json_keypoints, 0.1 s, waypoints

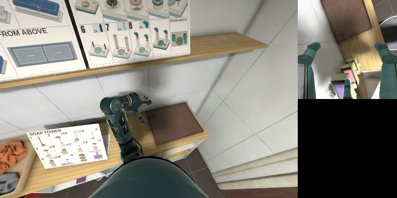R 489 72 1152, 30 -19 -94, -74 57 -35, 148, tips 0 -84 152, 73 42 152, -73 42 153. Base. Head 1 49. Camera 108 1 1678, 66 1 -75, 2 -100 0
{"arm": {"points": [452.6, 94.5, 1263.8, 550.7, 23.9, 1181.0, 426.5, 120.1, 1122.0], "thumb": [0.0, -84.3, 152.2], "index": [73.1, 42.2, 152.2], "middle": [-72.8, 42.0, 152.5]}, "base": [0.0, 0.0, 0.000], "head": [0.017, 0.850]}

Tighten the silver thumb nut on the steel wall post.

{"done": true}
